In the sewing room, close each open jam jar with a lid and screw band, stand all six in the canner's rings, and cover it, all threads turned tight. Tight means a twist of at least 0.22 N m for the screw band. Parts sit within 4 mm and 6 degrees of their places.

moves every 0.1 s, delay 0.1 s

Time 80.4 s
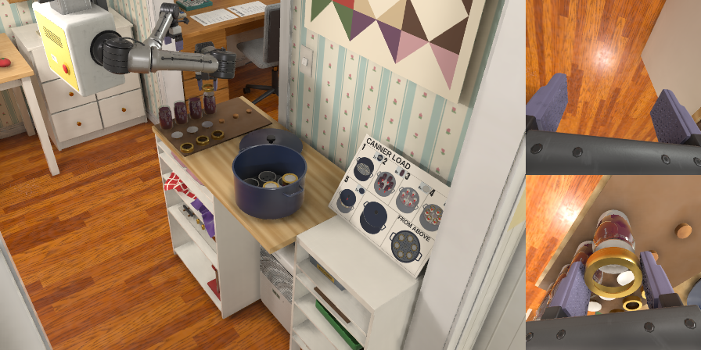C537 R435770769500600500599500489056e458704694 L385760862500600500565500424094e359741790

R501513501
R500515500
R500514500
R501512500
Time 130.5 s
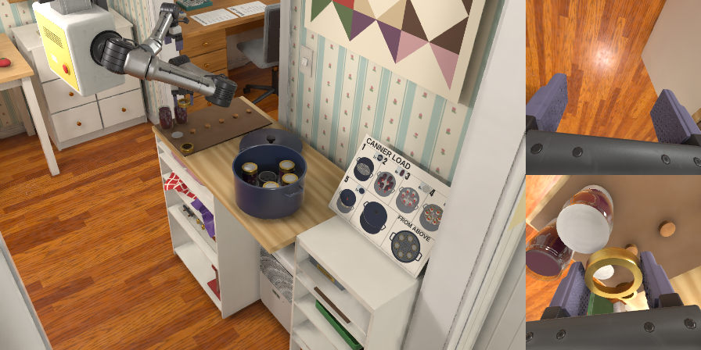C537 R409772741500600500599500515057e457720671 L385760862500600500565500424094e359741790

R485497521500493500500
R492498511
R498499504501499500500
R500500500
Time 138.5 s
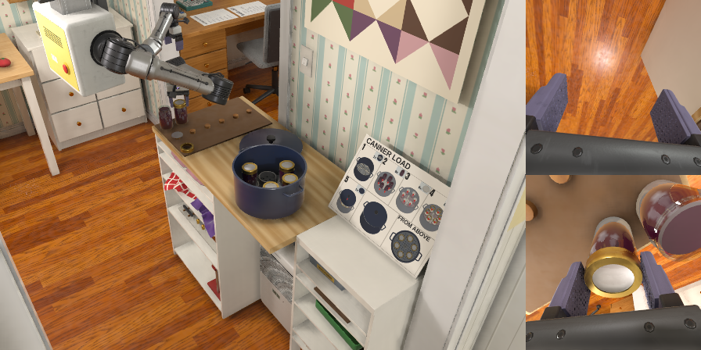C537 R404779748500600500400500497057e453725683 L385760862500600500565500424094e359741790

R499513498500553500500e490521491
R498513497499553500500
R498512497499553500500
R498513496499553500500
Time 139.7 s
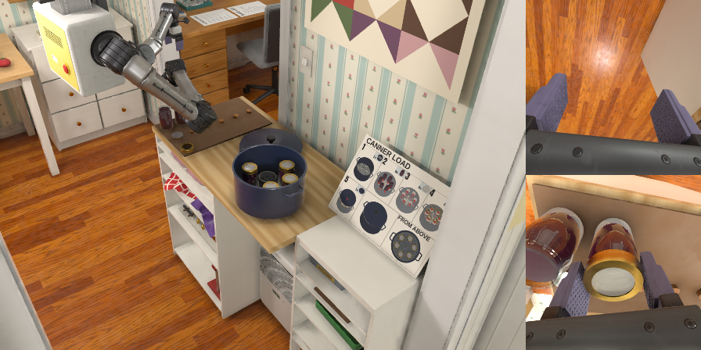C537 R404780748500600500563500578057e435750674 L385760862500600500565500424094e359741790

hold
hold
R505494492499495500500
R512476486500488500500
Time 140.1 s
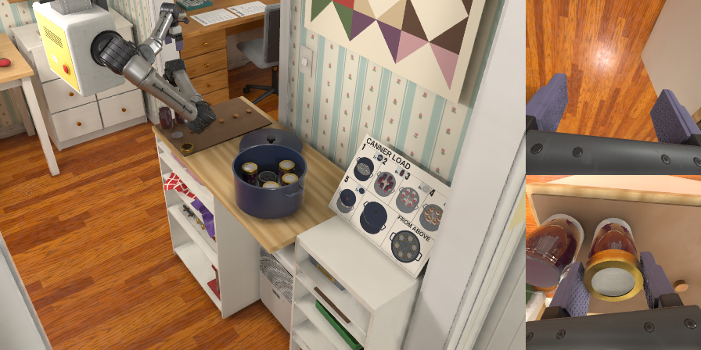C537 R404780748500600500566500575057e435750674 L385760862500600500565500424094e359741790

R525467475501481500500
R535471465501476500500e535462462
R539478458500473500500e537453451
R540481455500472500500e528454447
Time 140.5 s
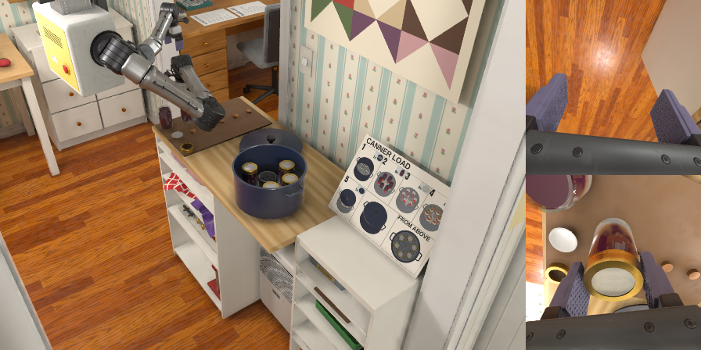C537 R415769735500600500540500591057e445741664 L385760862500600500565500424094e359741790

R539483456500473500500e518459444
R539484456500473500500e510460444
R539484456500473500500e504459445
R540484457500473499500e499459446
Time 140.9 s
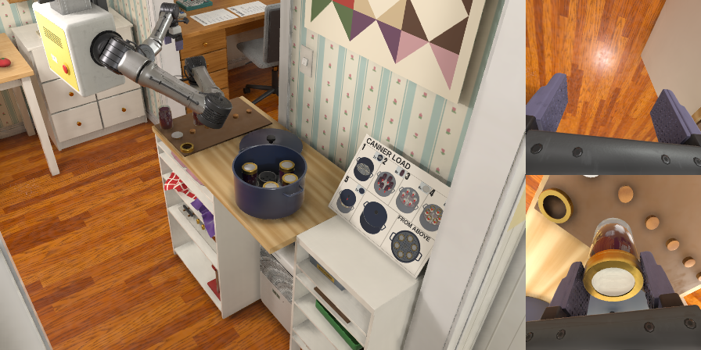C537 R431763716499600500501500600057e453722640 L385760862500600500565500424094e359741790

R540484457500473499500e493462448
R539484456500473500500
R538484456500474500500
R539484456500473499500
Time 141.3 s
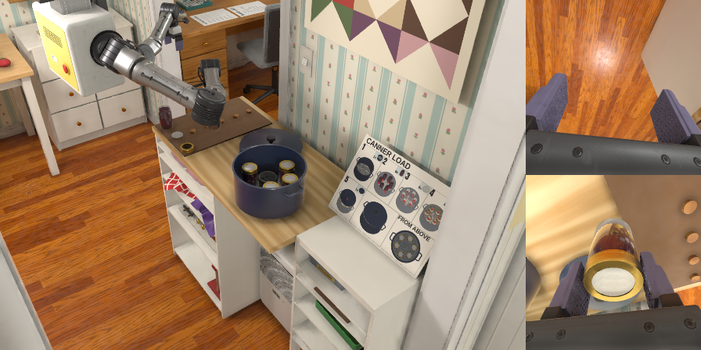C537 R448756697499600500462499592057e450705618 L385760862500600500565500424094e359741790

R539485457499473499500
R540484456499473500500
R539484457500473500500
R539484456500473499500
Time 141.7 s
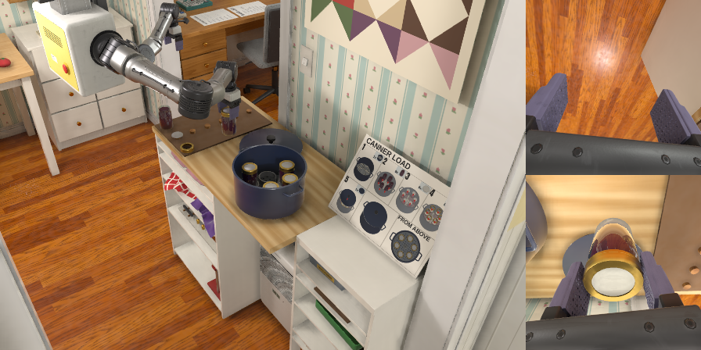C537 R467749675499600500425500567057e441687600 L385760862500600500565500424094e359741790

R539485456500473499500
R539486456500473500500
R540488456500473500500
R540490456500473500500
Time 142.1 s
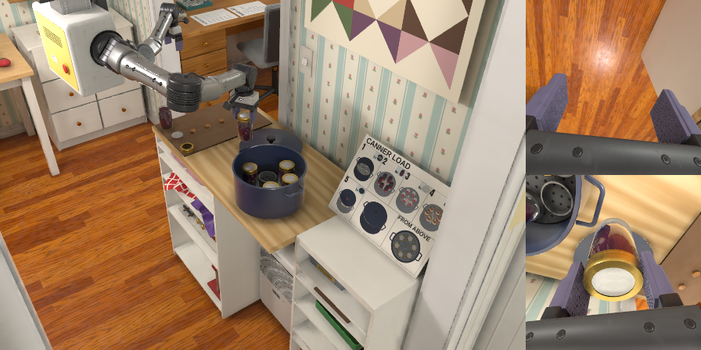C537 R483743656500600500405499532057e434678593 L385760862500600500565500424094e359741790

R537493459499474499500
R533495463499477499500
R526497470500482500500
R518498479500487500500
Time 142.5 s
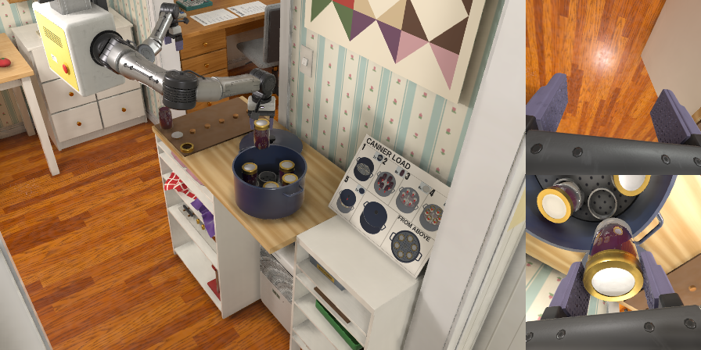C537 R496741641500600500400500502057e433676592 L385760862500600500565500424094e359741790

R510498490
R503499498
R500499500500499500500
R500499500
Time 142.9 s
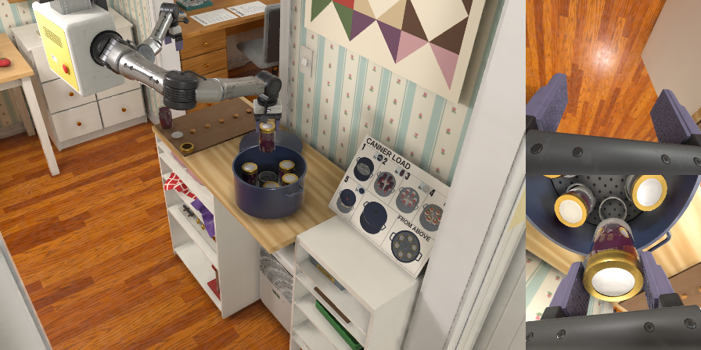C537 R499741637500600500400500493057e433676592 L385760862500600500565500424094e359741790

hold
hold
R501517501
R502536502
R500551502
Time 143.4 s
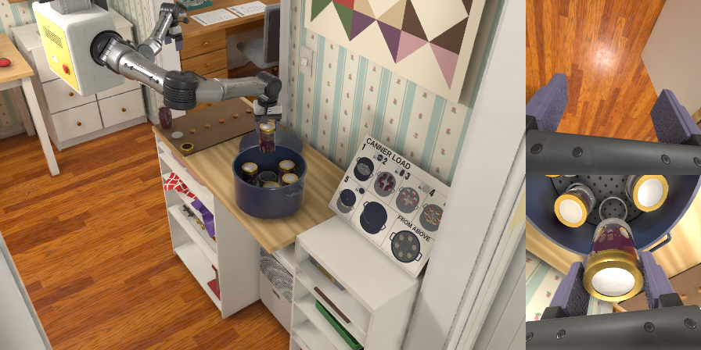C537 R500744637500600500400500493057e434677593 L385760862500600500565500424094e359741790

R500554501
R500548499
R500538499
R500525500
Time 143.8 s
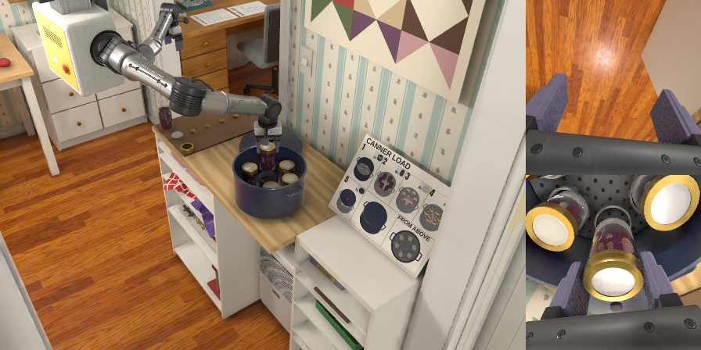C537 R500768638500600500400500493057e439687598 L385760862500600500565500424094e359741790

R500515500
R501510499
R501509499
R500508500
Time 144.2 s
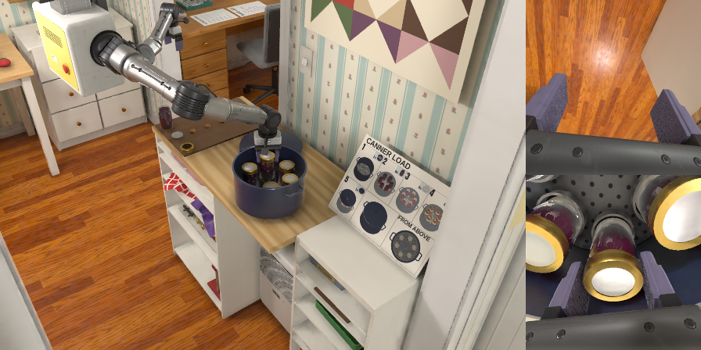C537 R500775638500600500400500493057e440689599 L385760862500600500565500424094e359741790

R500506500
R501505500
R501504500
hold
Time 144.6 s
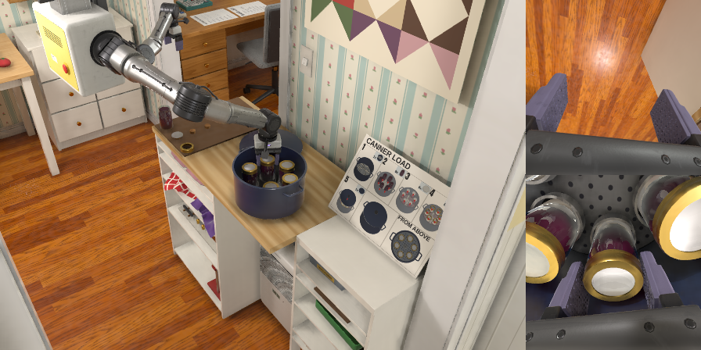C537 R500778638500600500400500493057e440691600 L385760862500600500565500424094e359741790

hold
R500500500500500500510
R500500500500500500505
hold
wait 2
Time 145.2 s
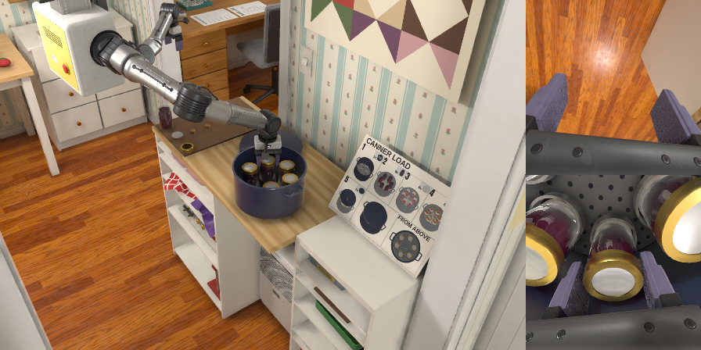C537 R500779638500600500400500493059e440691600 L385760862500600500565500424094e359741790

hold
R500498500
R500484500
R499467501
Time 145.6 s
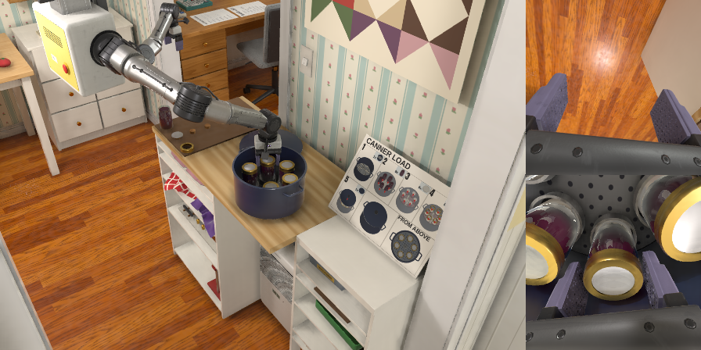C537 R500778638500600500400500493062e440691600 L385760862500600500565500424094e359741790

R496455509500497500500
R491453520500493500500
R484464535500489500500
R477479547500485500500
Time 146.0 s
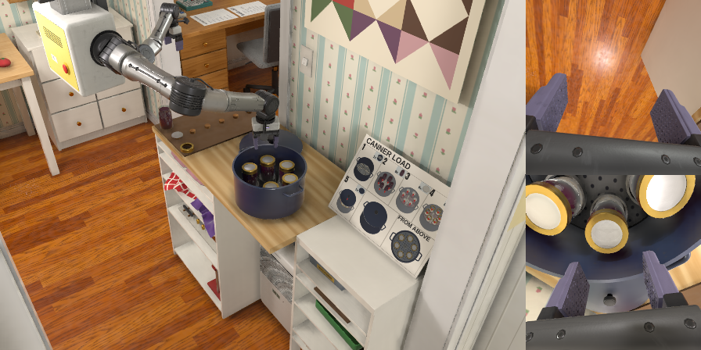C537 R497759644501600500401501486062e438684596 L385760862500600500565500424094e359741790

R473492553500483501500
R471499554500483501500
R469503552500483500500e513517516
R467504551500483500500
